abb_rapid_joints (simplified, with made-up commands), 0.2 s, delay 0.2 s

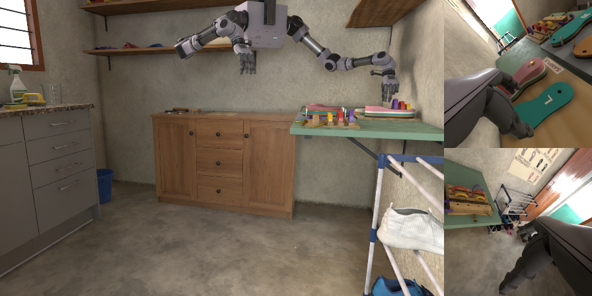R joints 0 59 127 -135 77 -148, 411 -310 1102, 0 0 -100, 100 0 0, 96, tips 15 -12 123, 26 105 124, 5 106 125, -16 106 122, -40 102 103. L joints 27 36 65 63 -74 -57, 552 491 959, 1 -1 -100, -77 64 -2, 79, tips 15 1 124, 25 -94 126, 5 -93 126, -11 -40 66, -27 -38 59. Torso joints 588. Base. Camera 1718 -998 1049, -90 38 -22, 39 92 0
T_ROB_R: MoveAbsJ [-0.1,59.2,127.4,-135.2,76.6,-147.6], v10, fine, tool0;
T_ROB_R: g_MoveTo 96.0;
T_ROB_R: Set_thumb [15.0,-12.1,123.1];
T_ROB_R: Set_index [25.9,105.4,124.4];
T_ROB_R: Set_middle [5.0,106.3,125.3];
T_ROB_R: Set_ring [-16.1,106.2,121.7];
T_ROB_R: Set_little [-39.7,102.0,103.2];
T_ROB_L: MoveAbsJ [26.9,36.1,65.1,63.1,-74.2,-56.7], v10, fine, tool0;
T_ROB_L: g_MoveTo 79.3;
T_ROB_L: Set_thumb [14.8,0.6,124.3];
T_ROB_L: Set_index [24.8,-93.8,125.6];
T_ROB_L: Set_middle [5.0,-93.5,125.5];
T_ROB_L: Set_ring [-11.3,-40.2,65.7];
T_ROB_L: Set_little [-27.1,-37.8,59.3];
Set_torso [588.1];
Set_base [0.0,0.0,0.0];

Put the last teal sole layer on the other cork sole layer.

T_ROB_L: MoveAbsJ [31.3,31.0,50.1,60.5,-67.6,-65.8], v300, fine, tool0;
T_ROB_L: g_MoveTo 70.5;
T_ROB_L: Set_thumb [14.9,-6.6,124.8];
T_ROB_L: Set_index [24.8,-90.2,126.1];
T_ROB_L: Set_middle [5.0,-88.9,125.5];
T_ROB_L: Set_ring [-11.5,-40.2,65.2];
T_ROB_L: Set_little [-27.2,-38.0,59.3];
Set_base [0.1,0.2,0.0];
